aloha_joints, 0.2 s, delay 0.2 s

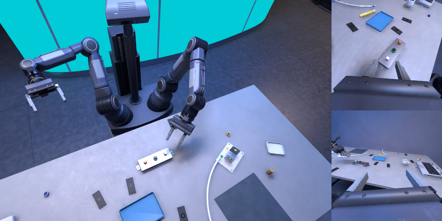R joints 19 -52 -45 102 31 83 90, 123 -442 234, 96 18 -22, 21 -97 13, 110. L joints -1 12 22 101 11 42 134, 467 19 106, 32 -63 -71, -86 -51 6, 50. Torso joints 274. Base. Camera 794 -246 955, -49 30 -82, 44 89 7
[-0.015, 0.217, 0.389, 1.765, 0.185, 0.734, 2.339, 0.45, 0.340, -0.912, -0.782, 1.779, 0.549, 1.454, 1.574, 1.00, 0.274, 0.000, 0.000, 0.000]

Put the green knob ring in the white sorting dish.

[-0.285, 0.392, 0.306, 1.663, -0.067, 0.657, 2.639, 0.45, 0.339, -0.911, -0.783, 1.779, 0.549, 1.454, 1.574, 1.00, 0.274, 0.000, 0.000, 0.000]
